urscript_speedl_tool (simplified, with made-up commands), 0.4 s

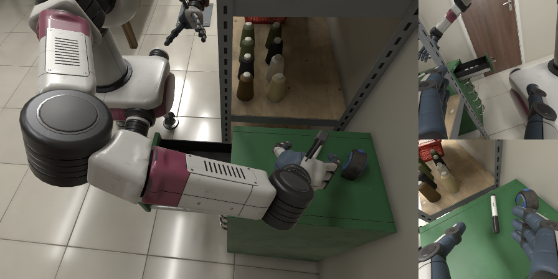R 195 538 279, 44 62 65, 82 1 -57, 77, tips 0 -48 145, 23 47 147, 0 47 147, -23 47 147. L -131 593 813, -23 7 -97, -90 37 24, 126, tips 0 76 145, 23 -74 147, 0 -74 147, -23 -74 147. Camera 747, -5 85 53, 100 6 0

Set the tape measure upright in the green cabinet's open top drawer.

right: speedl(in_tool([0.044, 0.195, 0.059, -0.14, -0.06, 0.11]), a=5)
right: rq_move(99)
right: set_thumb([0.000, 0.000, 0.000])
right: set_index([0.000, 0.000, 0.000])
right: set_middle([0.000, 0.000, 0.000])
right: set_ring([0.000, 0.000, 0.000])
left: speedl(in_tool([0.000, 0.000, 0.000, 0.00, 0.00, 0.00]), a=5)
left: rq_move(0)
left: set_thumb([0.000, 0.000, 0.000])
left: set_index([0.000, 0.000, 0.000])
left: set_middle([0.000, 0.000, 0.000])
left: set_ring([0.000, 0.000, 0.000])
